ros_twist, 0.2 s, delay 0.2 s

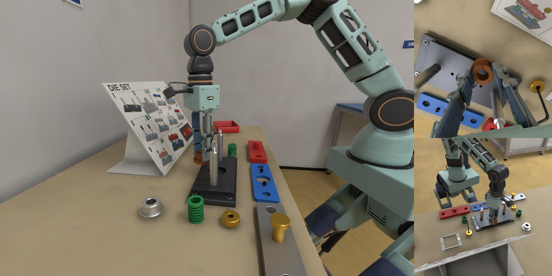R 546 -30 75, 0 1 -100, 46 -89 -1, 37. Base. Camera 565 467 272, -7 -95 -30, -100 7 -1

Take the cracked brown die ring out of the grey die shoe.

twist: {linear: {x: 0.041, y: -0.031, z: -0.110}, angular: {x: 0.01, y: 0.00, z: -1.04}}
gripper: {position: 0.000}
cmd_vel: {linear: {x: 0.000, y: 0.000}, angular: {z: 0.00}}
